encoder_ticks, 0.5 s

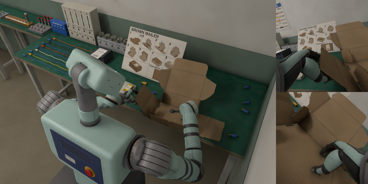R joints 32 25 -19 98 51 -85 48, 546 -154 16, 0 13 -99, 98 20 3, 42, tips 12 11 105, 18 66 105, 3 66 106. L joints 29 40 -45 128 18 -88 129, 472 102 86, 44 -47 -77, -87 -44 -23, 44, tips 13 -11 105, 18 -68 105, 4 -67 105. Torso joints 236. Base. Camera -280 -434 1037, 59 42 -70, 54 -84 -5
2411,2334,1830,3164,2623,1077,2589,42,12,11,105,18,66,105,3,66,106,2374,2502,1533,3505,2247,1044,3518,44,13,-11,105,18,-68,105,4,-67,105,236,0,0,2048

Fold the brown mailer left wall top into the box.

2411,2331,1827,3143,2628,1089,2578,22,13,25,103,18,58,104,3,61,104,2331,2498,1545,3508,2175,1074,3566,45,13,-11,105,17,-67,105,4,-67,105,236,0,0,2048
